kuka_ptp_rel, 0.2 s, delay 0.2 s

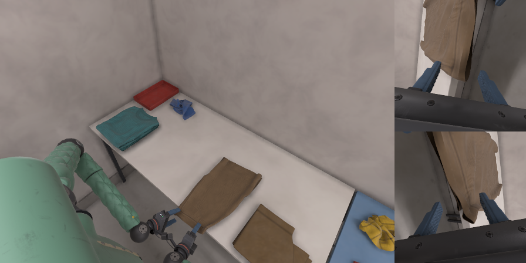R joints 32 29 -103 119 -38 -86 9, 439 57 11, 87 18 -46, 47 0 88, 70. L joints 32 56 -106 127 -47 -72 21, 427 187 11, 87 -18 -46, -47 0 -88, 70. Torso joints 862. Base. Camera 169 -190 1124, 51 45 -73, 66 -75 0

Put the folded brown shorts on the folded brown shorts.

R: PTP_REL {A1 0.17, A2 0.14, A3 0.31, A4 -0.16, A5 0.25, A6 0.43, A7 -0.05}
L: PTP_REL {A1 0.13, A2 -0.05, A3 0.25, A4 -0.13, A5 0.27, A6 0.22, A7 -0.09}
